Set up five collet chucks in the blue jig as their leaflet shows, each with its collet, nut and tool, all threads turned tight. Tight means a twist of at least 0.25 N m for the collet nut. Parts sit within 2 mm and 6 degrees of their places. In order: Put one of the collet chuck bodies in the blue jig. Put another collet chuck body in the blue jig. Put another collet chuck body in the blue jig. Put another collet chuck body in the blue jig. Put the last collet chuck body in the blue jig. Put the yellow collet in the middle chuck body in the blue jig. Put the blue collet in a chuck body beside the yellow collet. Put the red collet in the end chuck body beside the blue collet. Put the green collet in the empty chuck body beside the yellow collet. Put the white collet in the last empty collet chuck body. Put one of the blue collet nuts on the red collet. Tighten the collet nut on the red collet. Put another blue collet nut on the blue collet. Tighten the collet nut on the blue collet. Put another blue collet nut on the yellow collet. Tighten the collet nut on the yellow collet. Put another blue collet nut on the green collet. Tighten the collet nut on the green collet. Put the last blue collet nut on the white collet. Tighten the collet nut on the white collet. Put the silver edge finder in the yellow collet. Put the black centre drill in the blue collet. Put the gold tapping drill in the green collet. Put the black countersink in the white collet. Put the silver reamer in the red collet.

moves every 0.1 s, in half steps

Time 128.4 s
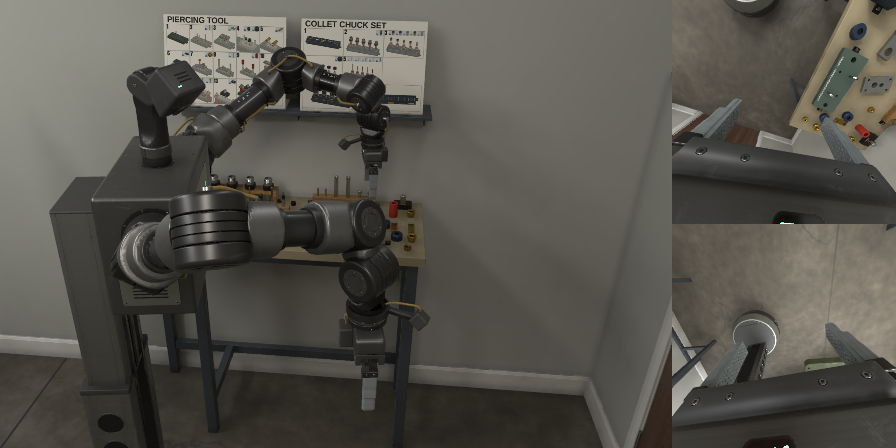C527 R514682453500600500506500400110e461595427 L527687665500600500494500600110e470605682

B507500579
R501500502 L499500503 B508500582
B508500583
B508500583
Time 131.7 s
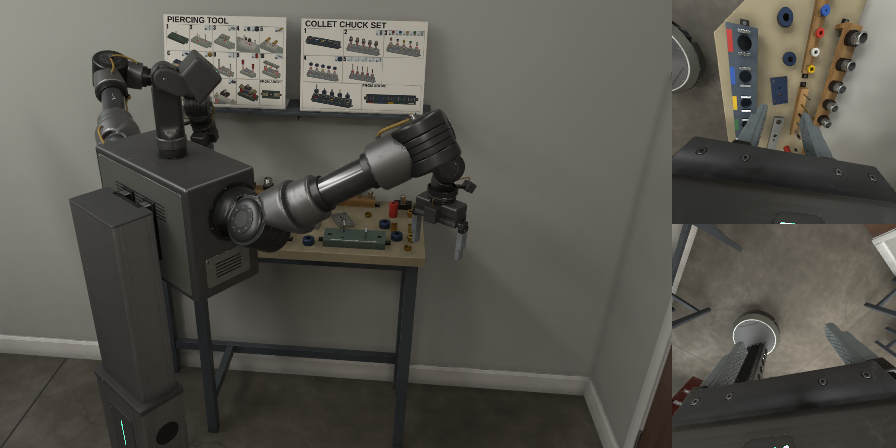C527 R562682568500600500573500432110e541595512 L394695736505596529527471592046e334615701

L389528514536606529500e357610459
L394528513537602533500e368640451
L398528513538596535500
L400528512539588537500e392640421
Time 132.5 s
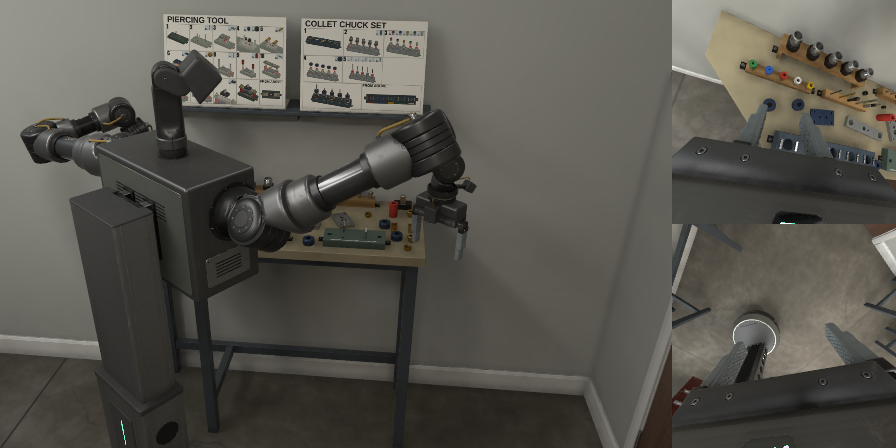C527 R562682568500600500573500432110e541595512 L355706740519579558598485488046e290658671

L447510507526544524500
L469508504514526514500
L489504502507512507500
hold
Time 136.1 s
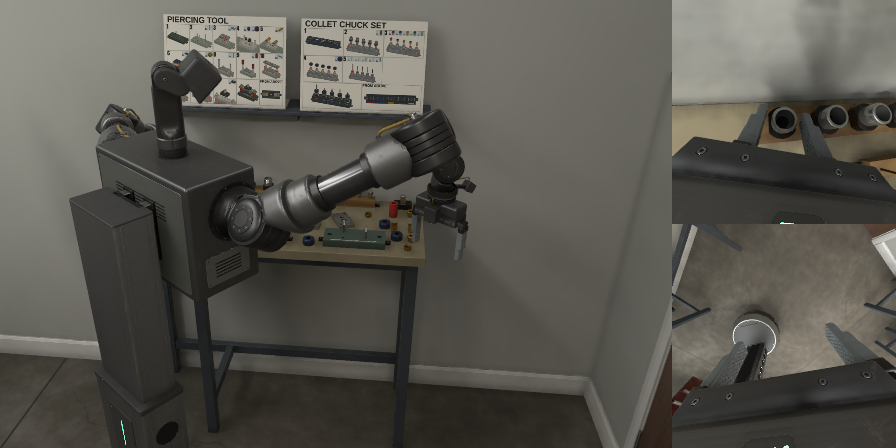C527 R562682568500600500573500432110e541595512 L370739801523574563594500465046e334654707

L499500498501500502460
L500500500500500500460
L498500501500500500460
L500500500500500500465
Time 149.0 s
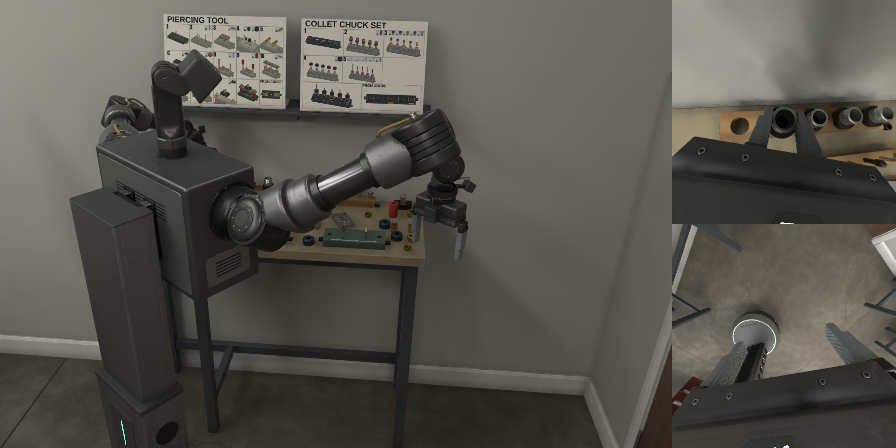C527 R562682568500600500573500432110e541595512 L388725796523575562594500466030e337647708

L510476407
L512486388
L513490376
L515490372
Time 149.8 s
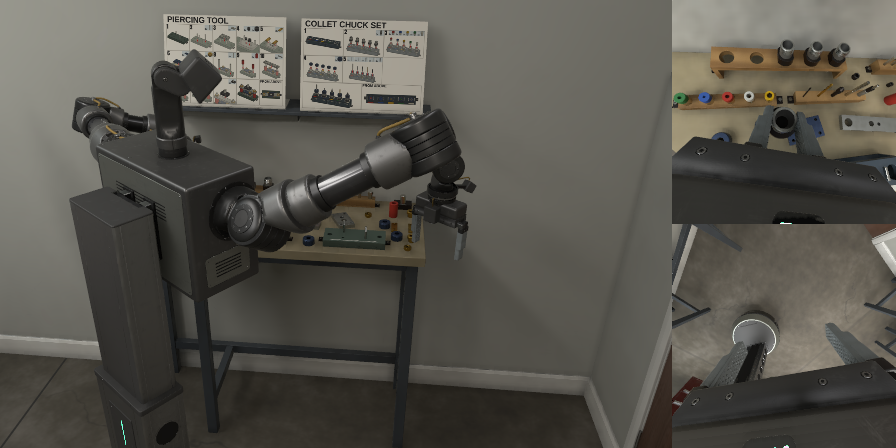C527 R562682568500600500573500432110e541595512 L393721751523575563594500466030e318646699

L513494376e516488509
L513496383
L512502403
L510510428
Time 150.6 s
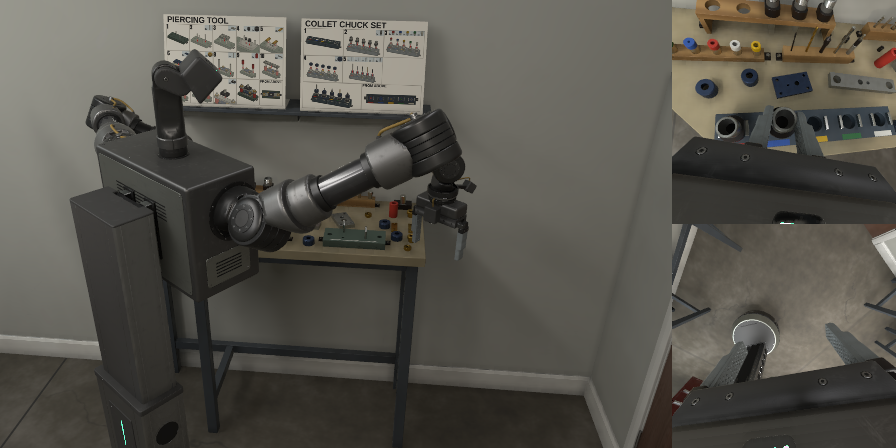C527 R562682568500600500573500432110e541595512 L396728724522575563594500466030e328647704

L499538498
L499522498
L499508498
L499502498
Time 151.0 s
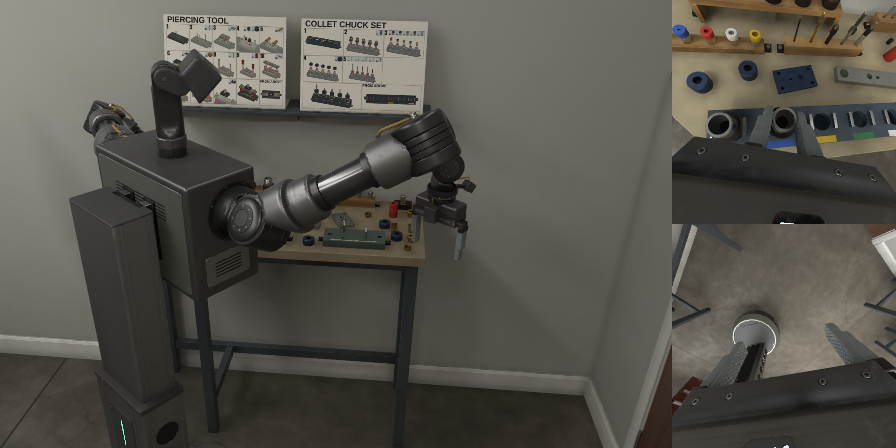C527 R562682568500600500573500432110e541595512 L396734724523575562594500466030e326650703

hold
hold
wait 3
L499498496
hold
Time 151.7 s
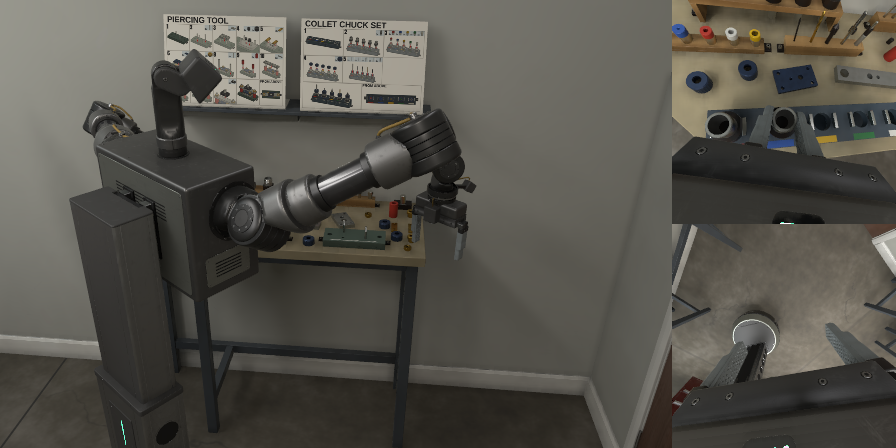C527 R562682568500600500573500432110e541595512 L396734724523575562594500466030e326651703

hold
hold
L500504500502500506500
L501508502502500513500e561490527
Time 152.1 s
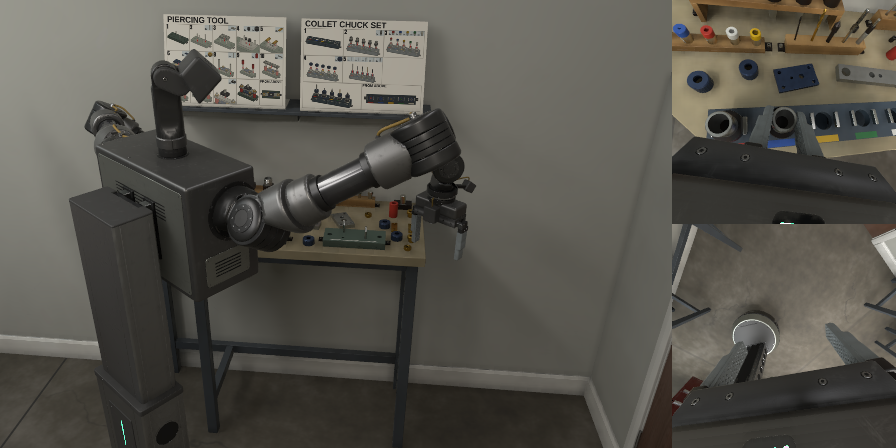C527 R561682568500600500573500432110e541595512 L396735724521575563594502466030e327651704

L504506499502500513500e564490527
L504504499502500506500
L501506497500500493500
L496508498499500484500
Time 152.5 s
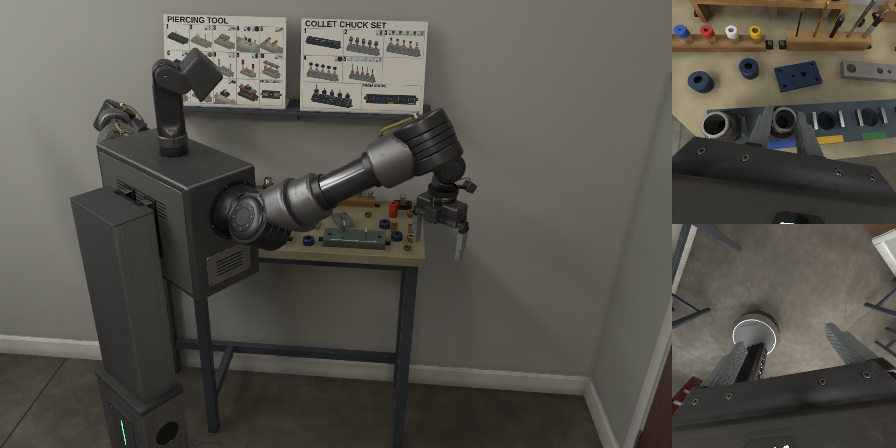C527 R562682568500600500573500432110e541595512 L396737724520575563594504466030e333650706

hold
L497498499
hold
L502498499500500500500
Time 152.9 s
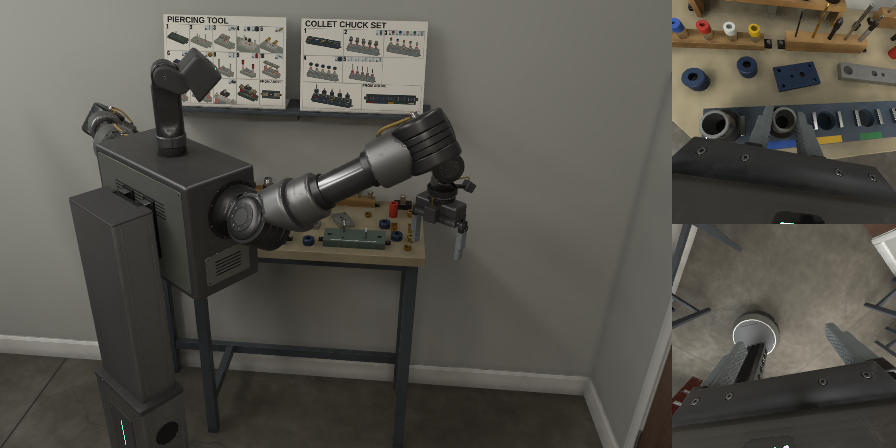C527 R562682568500600500573500432110e541595512 L396738724522575562594501466030e325652703

hold
L499498498
hold
L499500498500500500514
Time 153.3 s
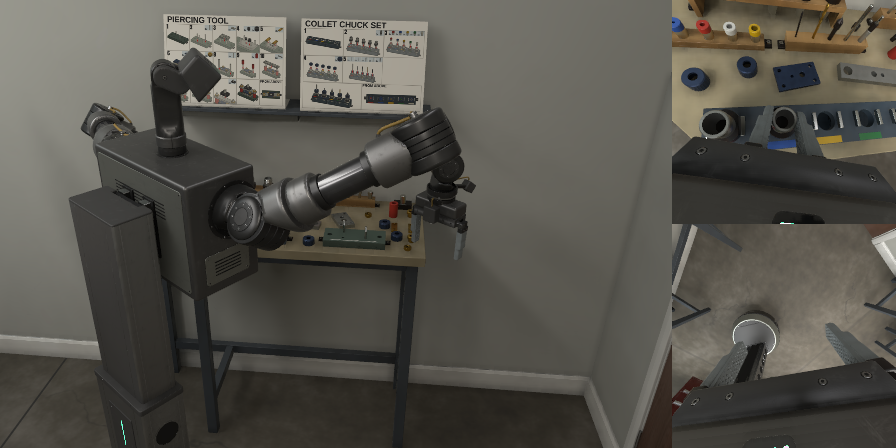C527 R561682568500600500573500432110e541595512 L396738724523575563594500466030e325652703

hold
hold
L500500500
hold
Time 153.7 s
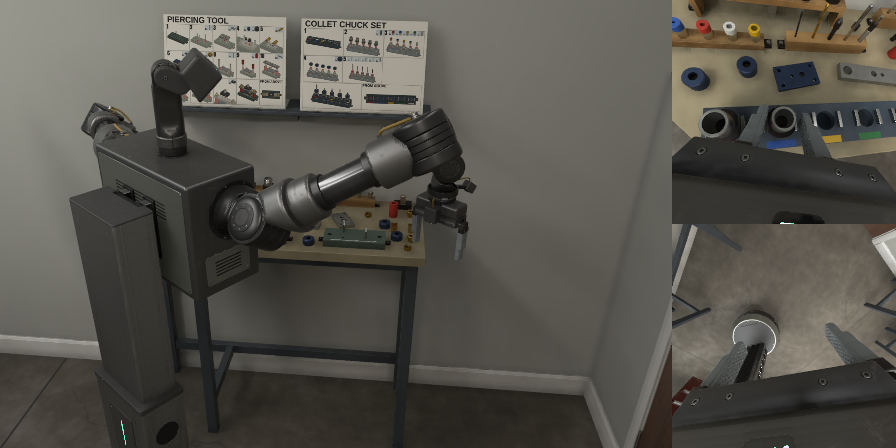C527 R562682568500600500573500432110e541595512 L396738724523575563594500466044e325652703

hold
hold
hold
L501482504500500500503
L501468516500502500500
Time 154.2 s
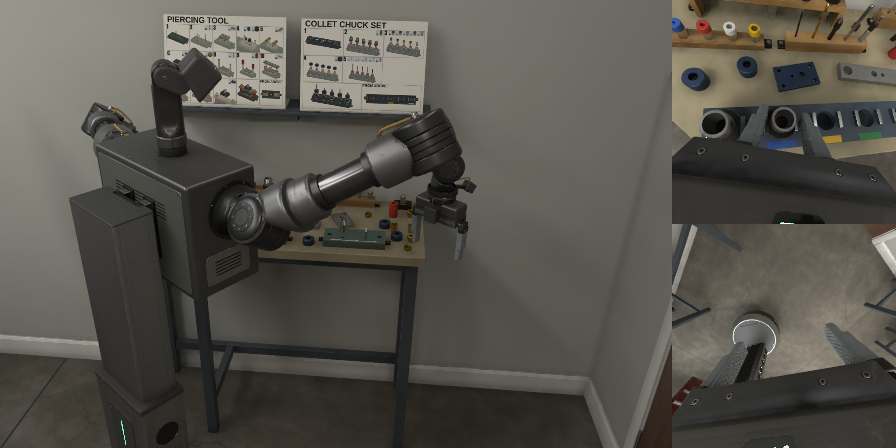C527 R562682568500600500573500432110e541595512 L396737724523575562594500465044e325652703

L503466541
L506476566
L507484594
L511486613
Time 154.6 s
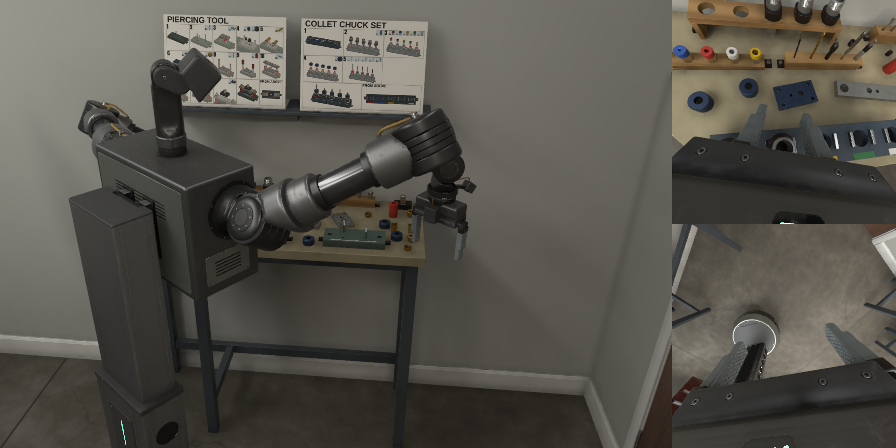C527 R562682568500600500573500432110e541595512 L397731736523575562594500465047e323649702

L512488622e514490510
L512486626502500499500e525490512
L511486625e531492518
L510486623e541492518
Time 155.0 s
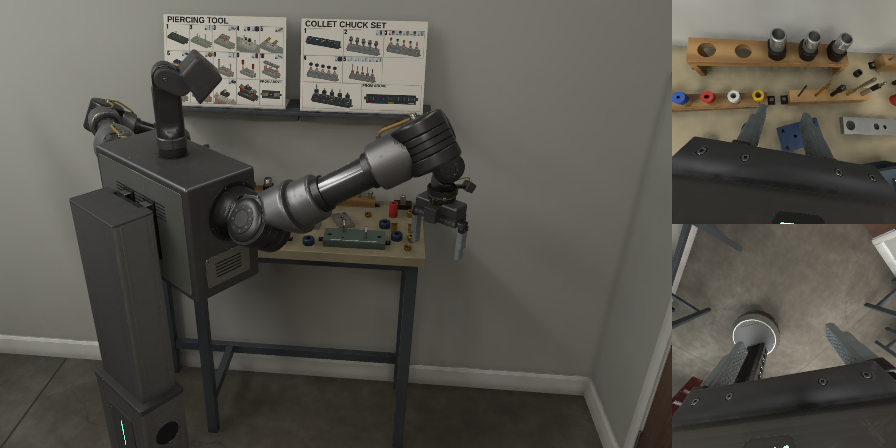C527 R562682568500600500573500432110e541595512 L399729760523575562594500465047e327648704

L511486620
L511488618
L512498600
L510510580
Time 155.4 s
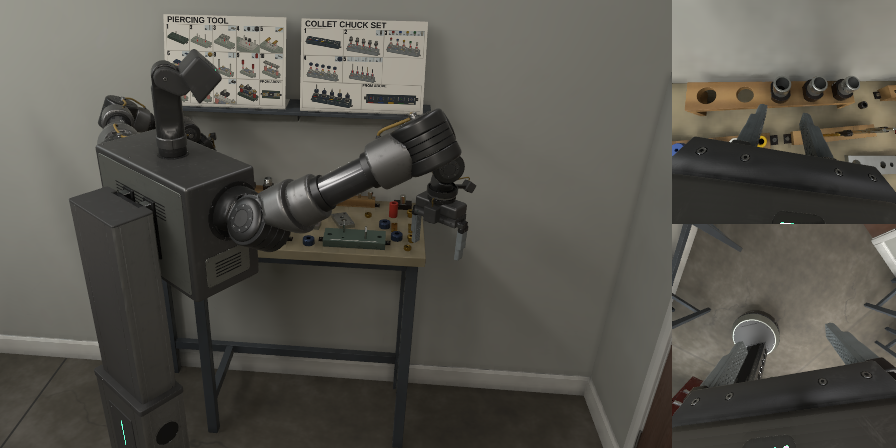C527 R562682568500600500573500432110e541595512 L401727782524575562594500465047e337647708

L511518555
L509522535
L506516516
L502508506
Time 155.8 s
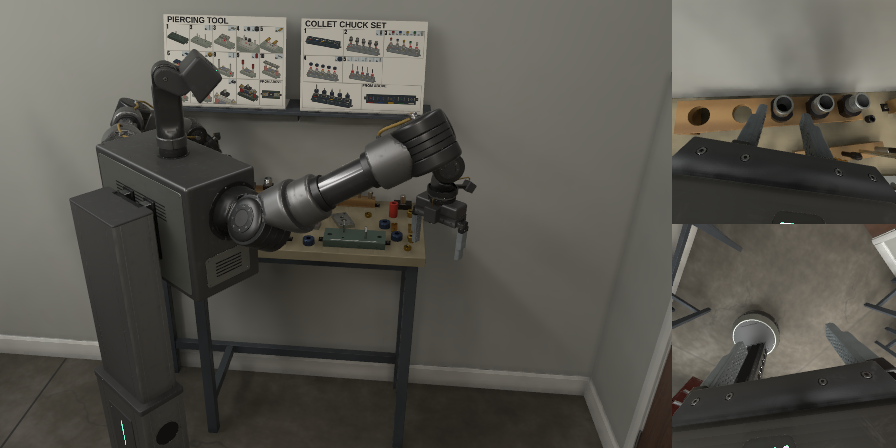C527 R562682568500600500573500432110e541595512 L402731791524574563594500465047e344650710

hold
hold
L503512508
L507522517
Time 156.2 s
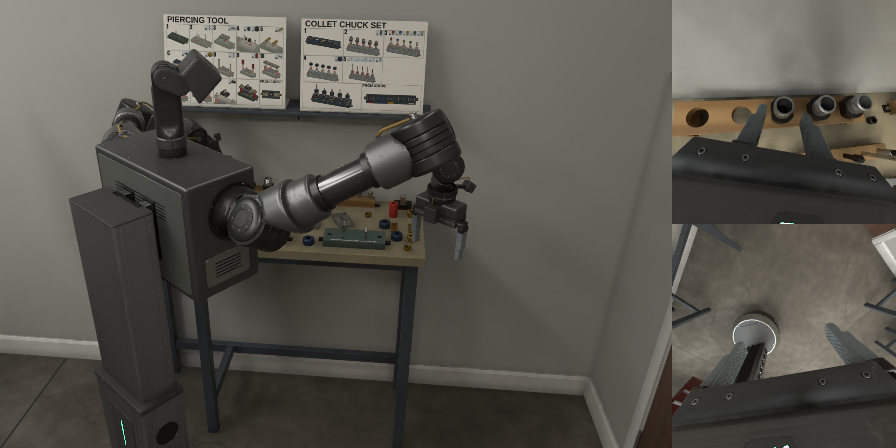C527 R561682568500600500573500432110e541595512 L403732792524574563594500465047e345651710

L508530523
L509530525500498500500
L509526521
L506518516
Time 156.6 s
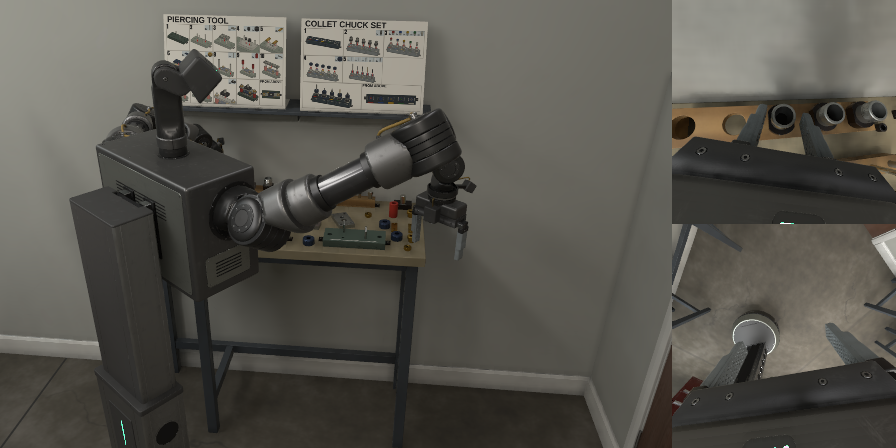C527 R562682568500600500573500432110e541595512 L405738796523574563594500465047e352655711

L503510508
hold
L500498500
L497498499500500500460
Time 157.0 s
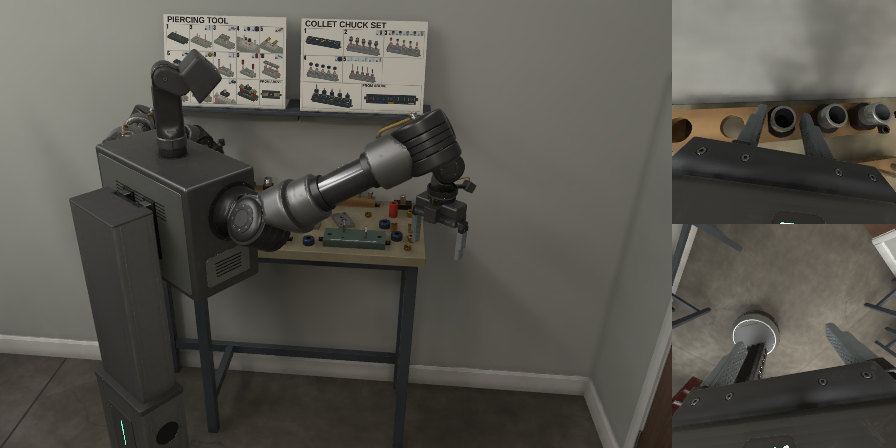C527 R562682568500600500573500432110e541595512 L405739797523574563594500466047e354656711

L498498501500500500460
L500500500500500500460
hold
L500500500500500500468
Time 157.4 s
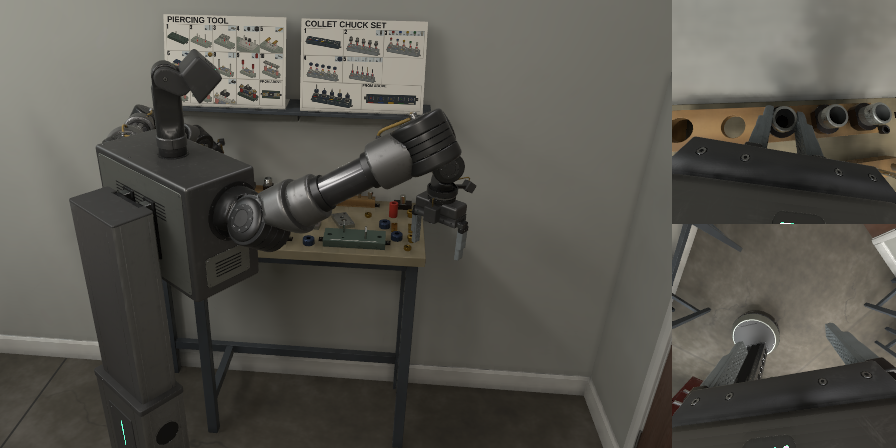C527 R562682568500600500573500432110e541595512 L405739797523574563594500466030e354656711

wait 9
L501480502
L500458500
L502430496
L502420482
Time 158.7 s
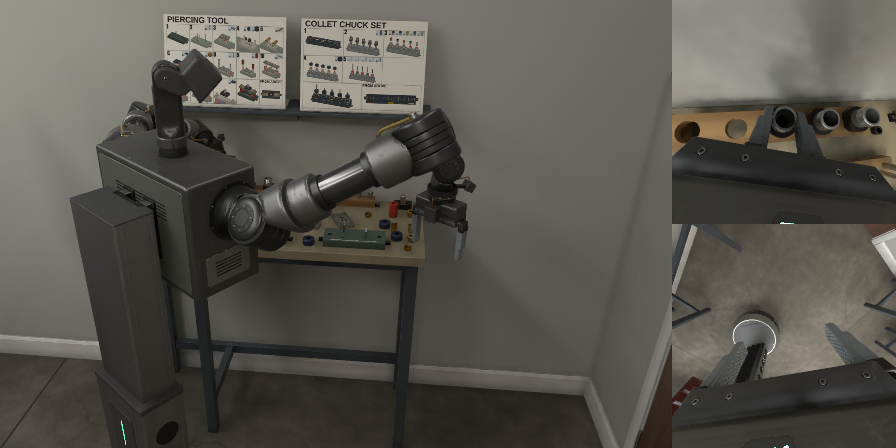C527 R562682569500600500573500432110e541595512 L405733797523575562594500465030e351652711

L504426456
L508444430e450462490
L511458406e447466485
L515462389
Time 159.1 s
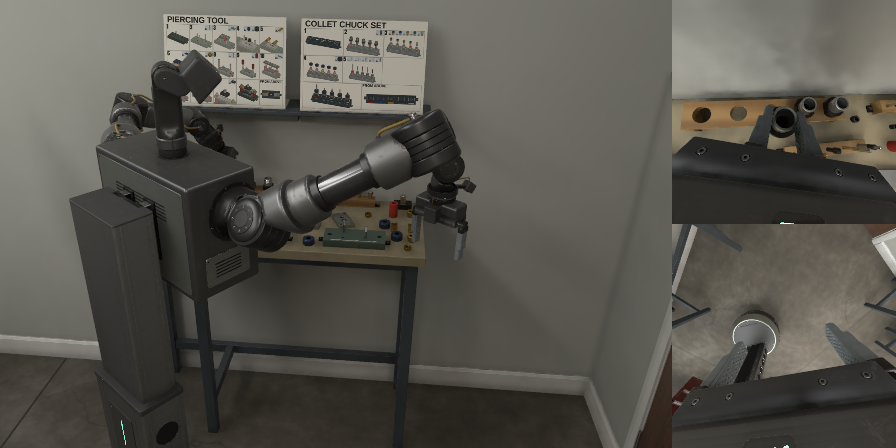C527 R562682568500600500573500432110e541595512 L406721786523574563594500466030e342645710

L517468378
L518478375
L518492372
L519500374
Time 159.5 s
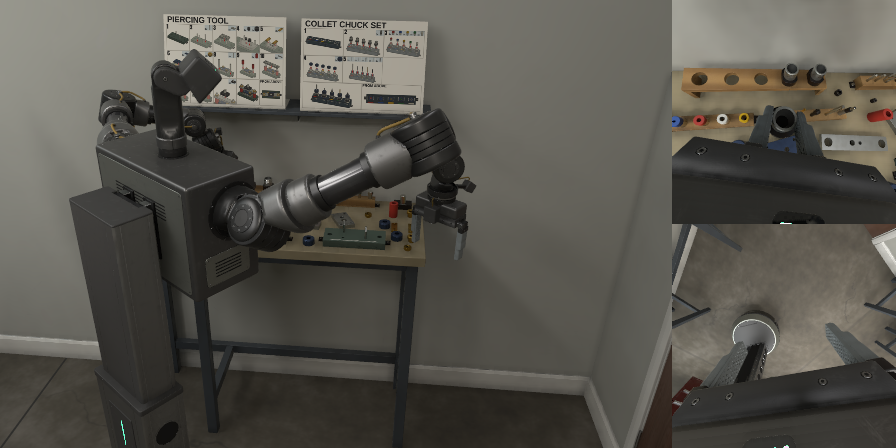C527 R562682568500600500573500432110e541595512 L409717762523574563594500466030e336642707

L519508374e520494508
L518510375e537492512
L518510375e560490518
L516510381e583486519
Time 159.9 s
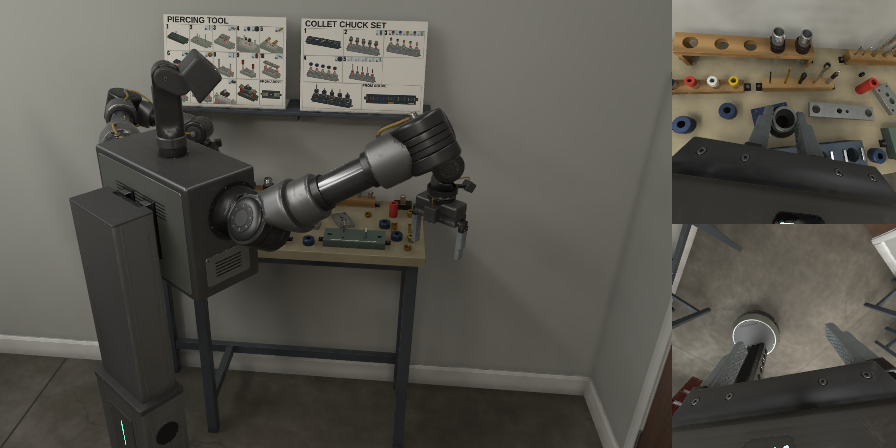C527 R562682568500600500573500432110e541595512 L413719738523574563594500466030e341641709

L513512400e592486518
L510516426e591486514
L506534455e570506511
L503552479e539526508
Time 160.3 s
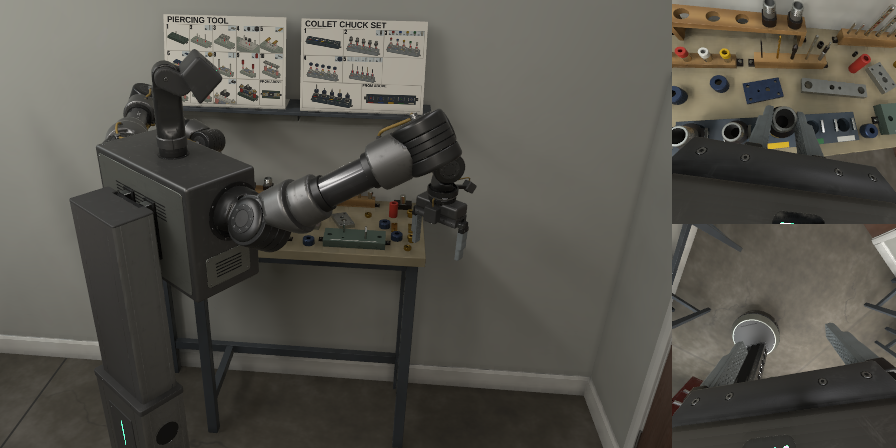C527 R562682568500600500573500432110e541595512 L415723723523574563594500465030e358640712

L498560494e508540502
L496552498e497538502
L498538497e494530499
L501522497e493520500
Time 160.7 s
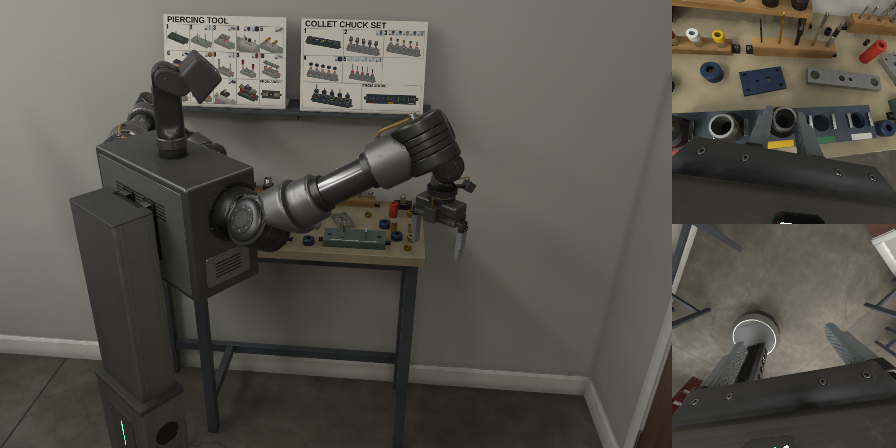C527 R561682569500600500573500432110e541595512 L415734722523575563594500466030e359647713

L501508497e494510499
Le497502499
L499498498
hold
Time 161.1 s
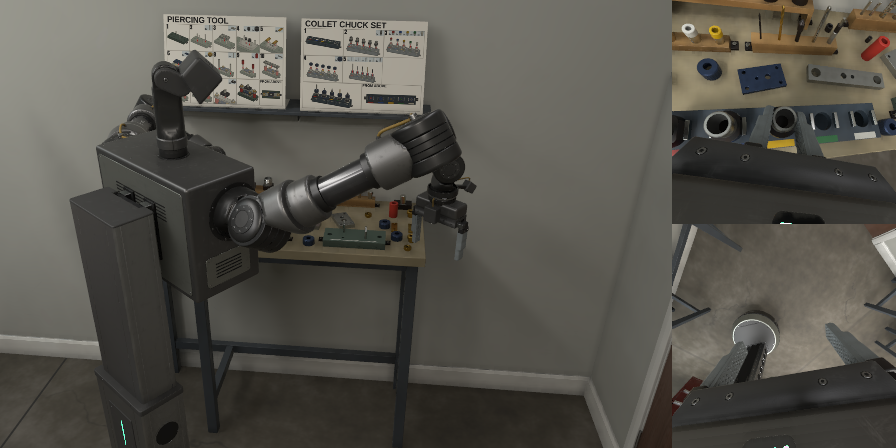C527 R562682568500600500573500432110e541595512 L415735722523575563594500466030e358648713

hold
L501502497503500508500
L501506497503500515500
L505504497
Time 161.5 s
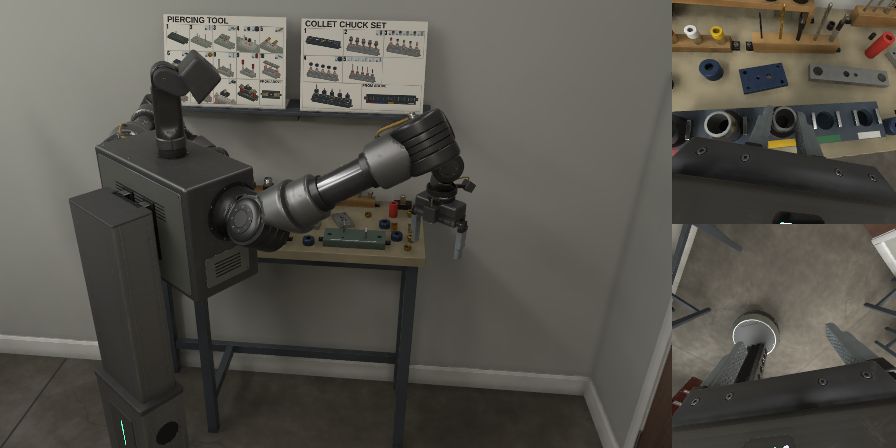C527 R561682568500600500573500432110e541595512 L415736722520575563594504465030e364648713

L504502499
L499504498500500493500
L494508499499500484500
hold
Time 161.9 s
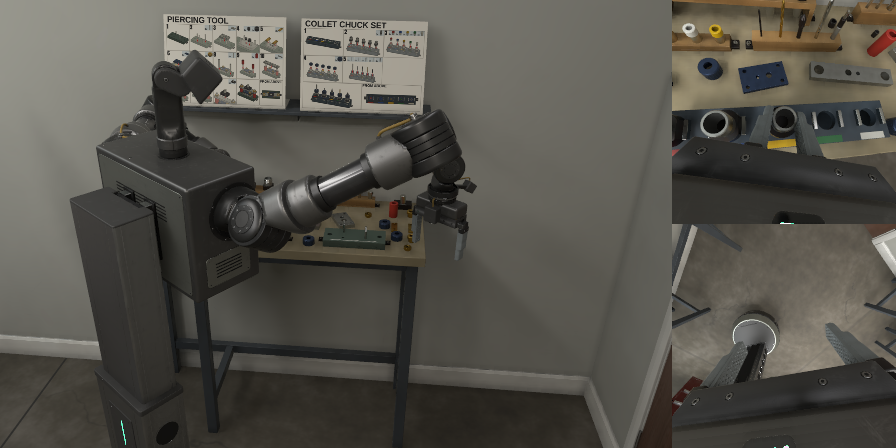C527 R562682568500600500573500432110e541595512 L415737722521575563594502466030e361650713

hold
hold
hold
hold
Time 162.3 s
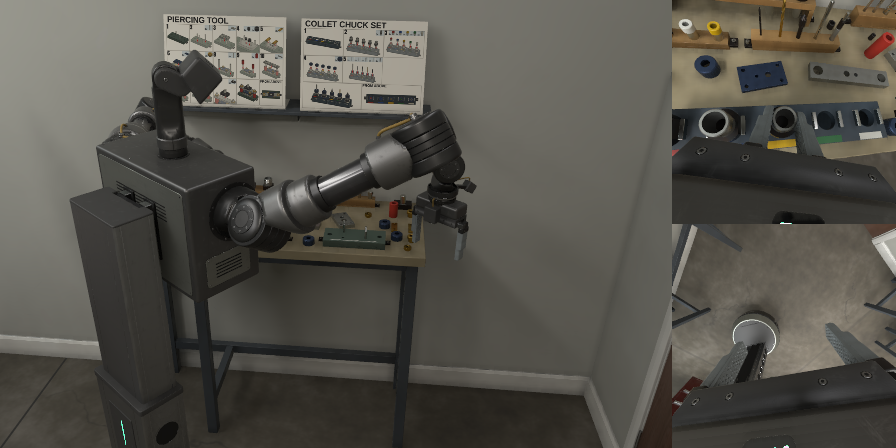C527 R562682568500600500573500432110e541595512 L415738722523574563594500466030e358650712

L499498498
hold
hold
hold
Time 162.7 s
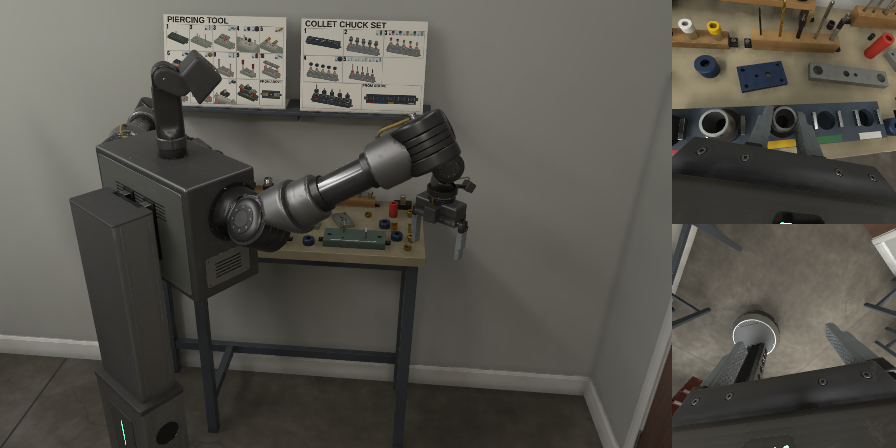C527 R562682568500600500573500432110e541595512 L415738722523574563594500466030e358650712

hold
hold
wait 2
L501498497500500500514
hold
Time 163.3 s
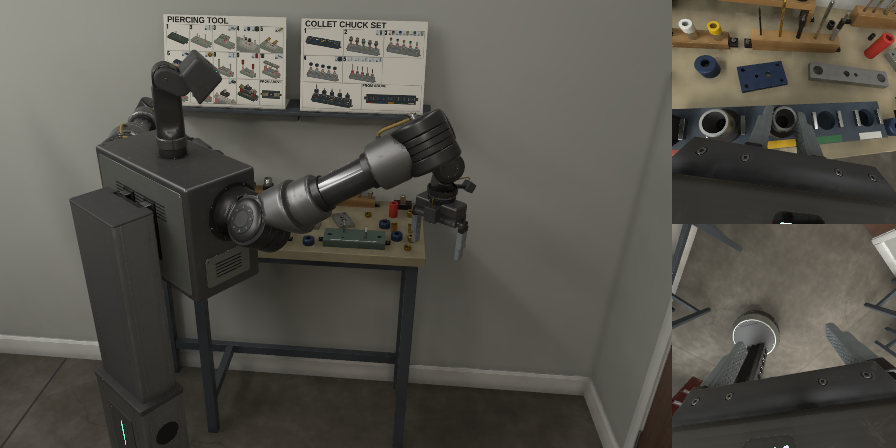C527 R562682568500600500573500432110e541595512 L415738722523574563594500466030e358650712

hold
L500500500
hold
hold
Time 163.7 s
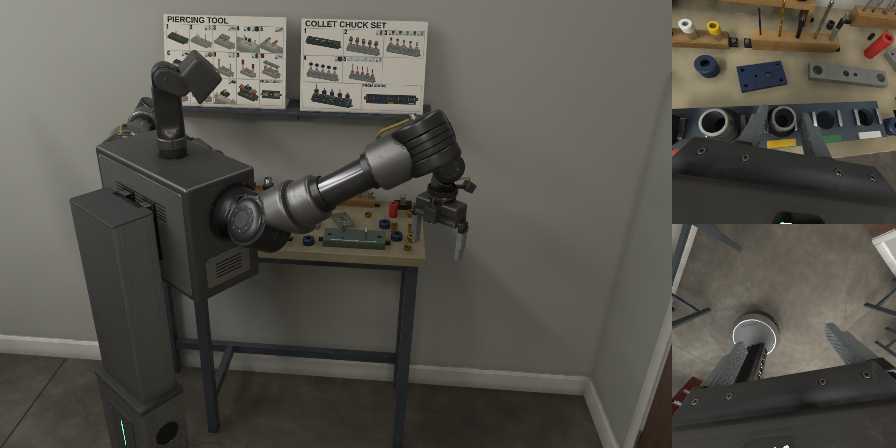C527 R562682568500600500573500432110e541595512 L415737722523574563594500466044e358650712

hold
hold
L500496500500500500503
L499484506
L499472517499502498500
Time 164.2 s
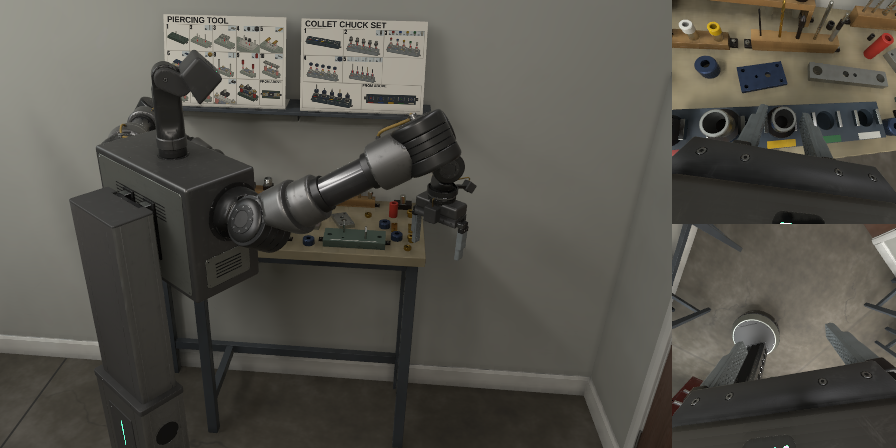C527 R562682568500600500573500432110e541595512 L415737722523574563594500466047e358650712

L501470540
L503476565
L505482593500500500500
L506486614
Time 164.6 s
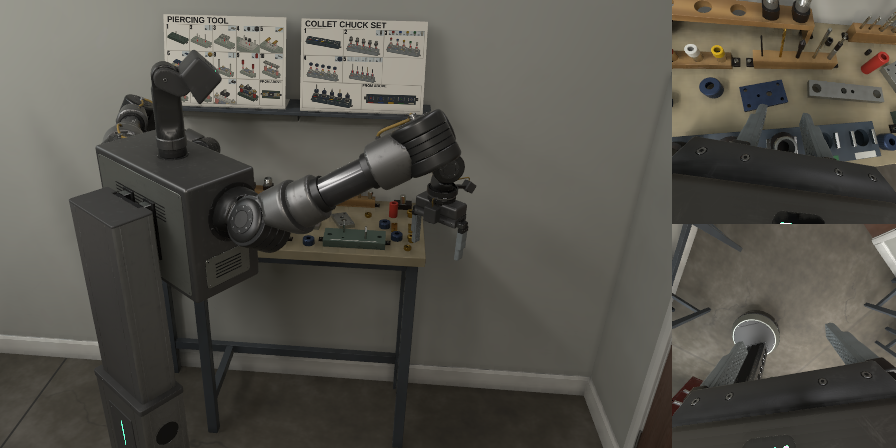C527 R561682568500600500573500432110e541595512 L416732734523574562594500465047e347648711

L509488624e472494495
L508488627e490492499
L508486627e507490500
L507486625
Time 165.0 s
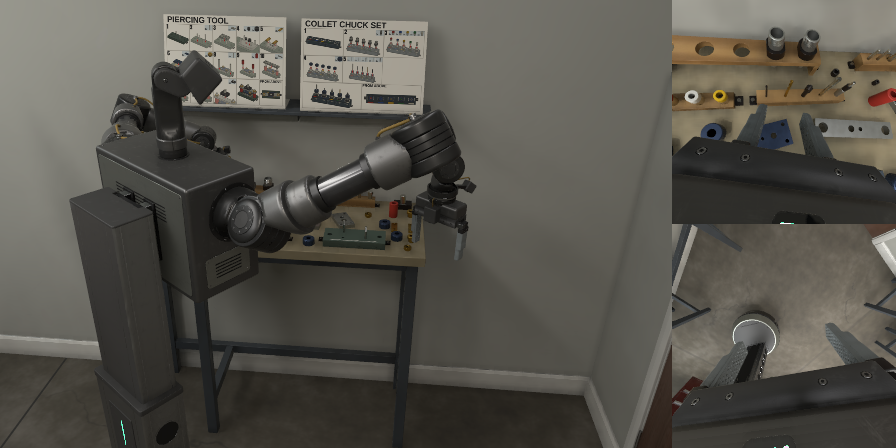C527 R562682568500600500573500432110e541595512 L417730758523575562594500465047e345646710

L507486623
L507490618
L510498601
L510508583
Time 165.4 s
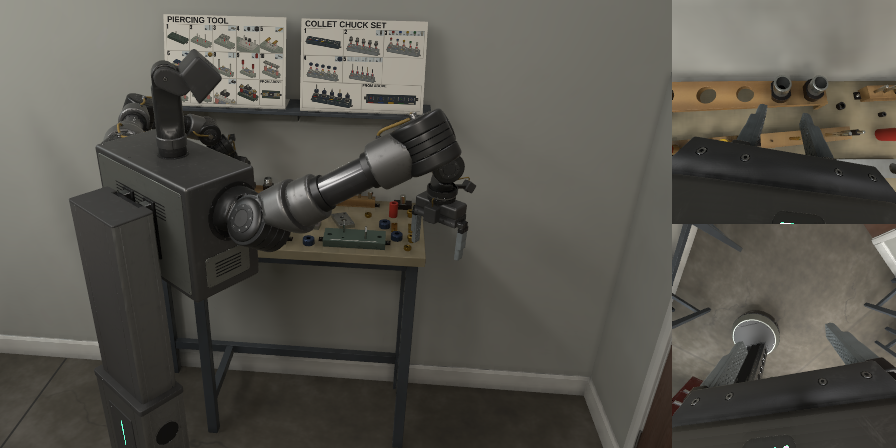C527 R562682568500600500573500432110e541595512 L418728781524575562594500465047e352647712

L511518555
L509522535
L506516516
L503508505
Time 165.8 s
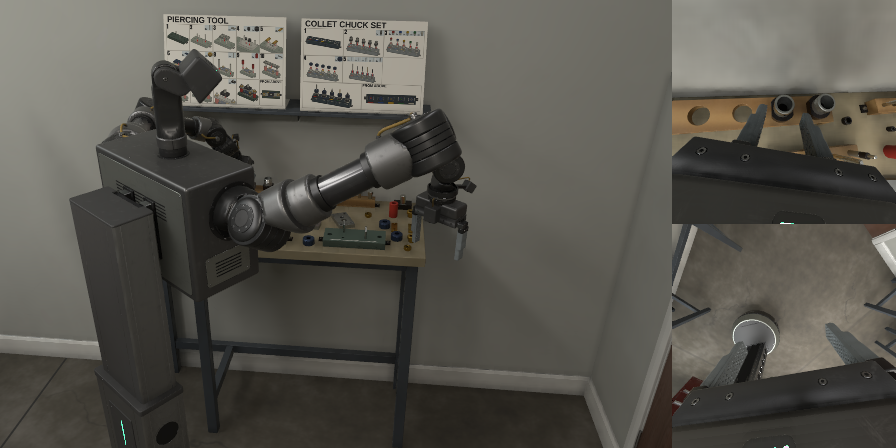C527 R562682568500600500573500432110e541595512 L420731789524575562594500465047e358650712

hold
hold
hold
hold
L503510508
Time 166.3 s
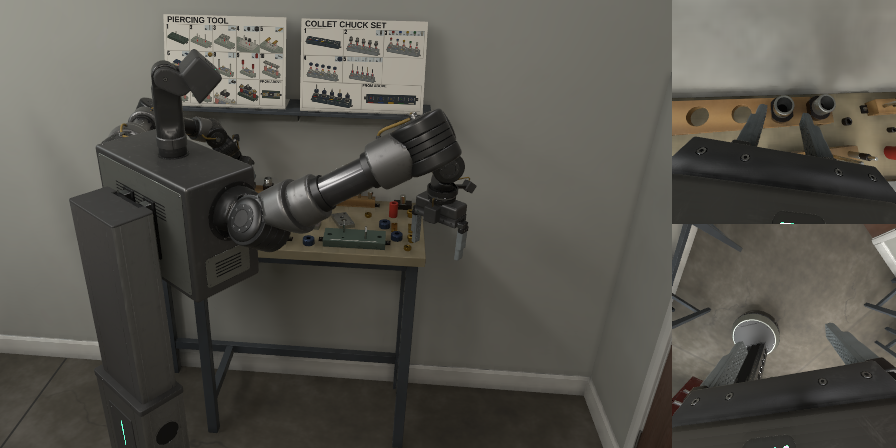C527 R562682568500600500573500432110e541595512 L420732789524574563594500465047e359651712

L505522518
L509530525
L509528525
L509524521
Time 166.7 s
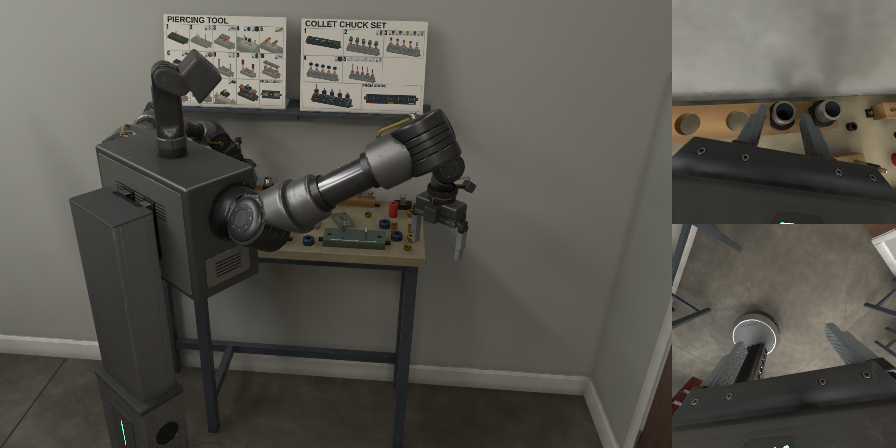C527 R562682568500600500573500432110e541595512 L421736793524574562594499465047e364654713

L506516516
L503508508
hold
hold
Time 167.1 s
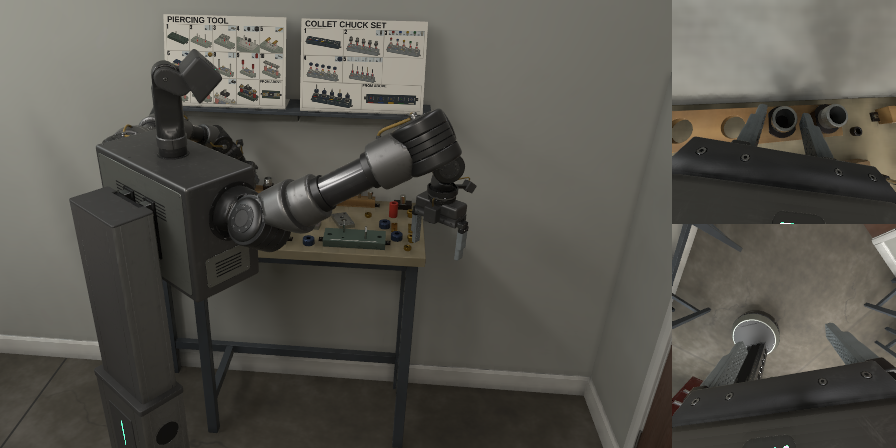C527 R562682568500600500573500432110e541595512 L422739795524574562594500465047e367657712

L500500500501500502460
L500500500501500502460
L500500500500500500460
L500500500500500500460
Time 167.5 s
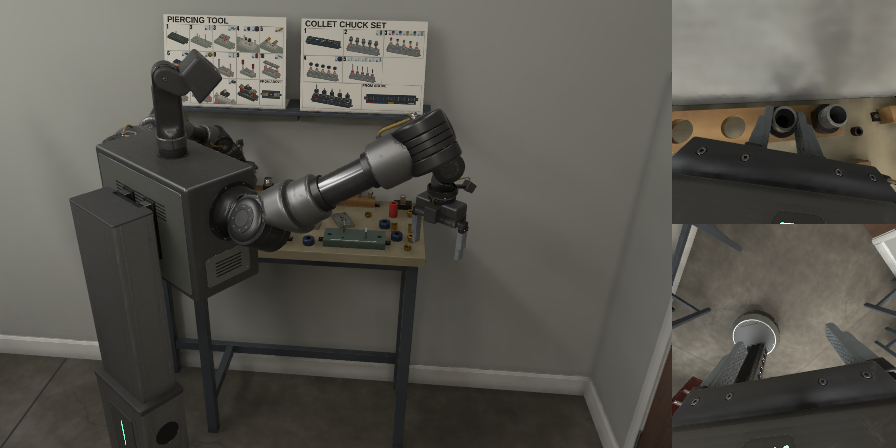C527 R562682568500600500573500432110e541595512 L422739795523574563594500465030e367657712

L500500500500500500470
hold
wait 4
L500482500
L500460500
